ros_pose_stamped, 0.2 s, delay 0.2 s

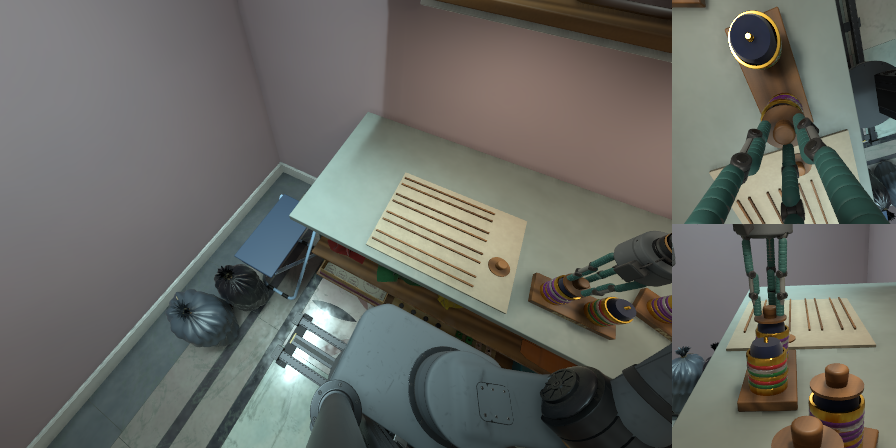R 479 -272 135, 0 0 -100, -92 -39 0, 36. Base. Camera -3 201 788, 43 24 -87, 49 -87 0
pose: {position: {x: 0.4787, y: -0.2724, z: 0.1353}, orientation: {x: 0.833, y: -0.553, z: 0.001, w: 0.001}}
gripper: {position: 0.0355}
base: {forward: 0.0000, left: 0.0000, turn_left: 0.000}

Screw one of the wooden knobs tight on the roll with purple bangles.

pose: {position: {x: 0.4786, y: -0.2724, z: 0.1352}, orientation: {x: 0.885, y: -0.466, z: 0.001, w: 0.002}}
gripper: {position: 0.0206}
base: {forward: 0.0000, left: -0.0001, turn_left: 0.000}
